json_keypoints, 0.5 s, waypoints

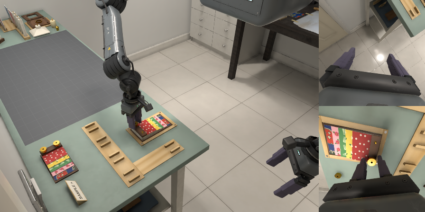R 327 -203 50, 0 0 -100, 93 36 0, 34. L 199 347 173, 36 -32 -88, -69 -73 -1, 94. Base. Camera 730 524 830, -45 -62 -64, -80 60 -2
{"right": {"points": [327.8, -202.8, 170.0, 302.5, -212.8, 50.1, 352.5, -193.3, 49.9]}, "left": {"points": [156.3, 386.2, 278.3, 159.9, 305.9, 172.6, 238.0, 388.9, 173.6]}, "base": [0.0, 0.0, 0.000]}

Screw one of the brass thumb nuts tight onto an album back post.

{"right": {"points": [327.4, -202.5, 169.9, 312.9, -208.5, 50.0, 341.7, -197.3, 49.9]}, "left": {"points": [156.1, 386.5, 278.4, 159.7, 306.2, 172.7, 237.8, 389.2, 173.7]}, "base": [0.0, -0.2, 0.000]}
